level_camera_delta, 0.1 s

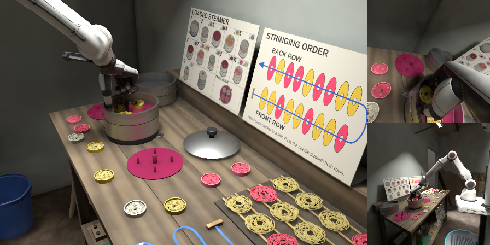R -245 509 1146, 0 100 0, 27 0 96, 39, tips 21 24 177, 21 109 178, 9 61 105, -14 57 93, -31 56 83. Base. Camera 613, -1 45 89, 100 1 0

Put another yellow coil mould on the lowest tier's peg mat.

R501491500500500500501t500500500i500499500m500500501r500500500l501499502 B500500500
